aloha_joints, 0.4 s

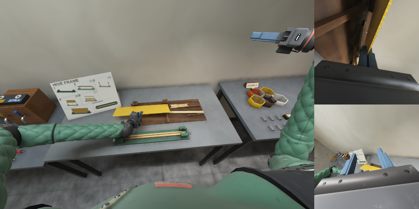R joints 11 40 39 135 -88 78 11, 556 -456 627, 76 63 -17, 54 -76 -36, 57. L joints 56 41 -105 113 -31 -49 21, 674 24 69, 80 -47 -37, 41 -3 91, 2. Torso joints 880. Head -9 50. Camera 137 -14 808, 63 -10 -77, -15 -99 0
[0.973, 0.724, -1.833, 1.971, -0.542, -0.848, 0.364, 0.02, 0.184, 0.699, 0.683, 2.351, -1.542, 1.358, 0.195, 0.51, 0.880, -0.153, 0.873]

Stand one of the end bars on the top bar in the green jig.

[1.012, 0.759, -1.839, 2.051, -0.484, -0.881, 0.334, 0.00, 0.185, 0.700, 0.684, 2.351, -1.541, 1.358, 0.196, 0.51, 0.879, -0.153, 0.873]
